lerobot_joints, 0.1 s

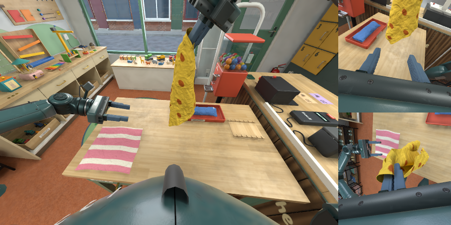R joints 117 30 -84 82 -55 85 40, 470 -41 1277, 6 49 -87, 35 -82 -44, 2. L joints 68 75 -82 106 153 -46 -86, 440 193 1041, 18 -92 -34, -98 -19 0, 60. Torso joints 433. Base. Head 2 44. Camera 111 3 1365, 72 3 -69, 4 -100 0
{"right_j1.pos": 117.4, "right_j2.pos": 30.0, "right_j3.pos": -83.9, "right_j4.pos": 82.2, "right_j5.pos": -55.3, "right_j6.pos": 84.8, "right_j7.pos": 39.9, "right_grip.pos": 2, "left_j1.pos": 67.8, "left_j2.pos": 74.9, "left_j3.pos": -81.7, "left_j4.pos": 106.2, "left_j5.pos": 153.3, "left_j6.pos": -46.4, "left_j7.pos": -85.9, "left_grip.pos": 55, "t1.pos": 433.3, "forward.pos": 0.0, "left.pos": 0.0, "turn_left.pos": 0.0, "pan.pos": 2.1, "tilt.pos": 44.0}

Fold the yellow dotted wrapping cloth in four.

{"right_j1.pos": 119.0, "right_j2.pos": 30.0, "right_j3.pos": -86.2, "right_j4.pos": 82.4, "right_j5.pos": -54.4, "right_j6.pos": 83.9, "right_j7.pos": 48.5, "right_grip.pos": 0, "left_j1.pos": 67.7, "left_j2.pos": 74.9, "left_j3.pos": -81.7, "left_j4.pos": 106.2, "left_j5.pos": 153.4, "left_j6.pos": -46.4, "left_j7.pos": -86.0, "left_grip.pos": 55, "t1.pos": 434.2, "forward.pos": -0.1, "left.pos": 0.2, "turn_left.pos": 0.0, "pan.pos": 2.0, "tilt.pos": 44.0}
